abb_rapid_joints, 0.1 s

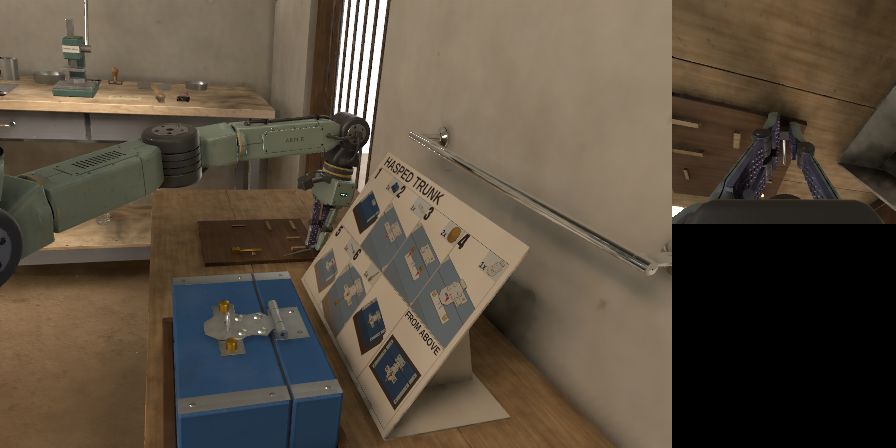R joints -51 96 90 42 -95 -105 -5, 781 339 834, -19 -5 -98, 24 -97 0, 11. Torso joints 590. Base. Camera 463 -650 1298, 31 87 -38, 95 -30 10
MoveAbsJ [-51.1,95.8,89.8,41.6,-94.5,-105.5,-5.0], vmax, fine, tool0;
g_MoveTo 10.8;
Set_torso [590.3];
Set_base [0.0,0.0,0.0];

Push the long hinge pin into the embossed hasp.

MoveAbsJ [-51.6,97.0,88.7,42.6,-94.8,-107.0,-5.6], vmax, fine, tool0;
g_MoveTo 0.0;
Set_base [0.0,0.1,0.0];
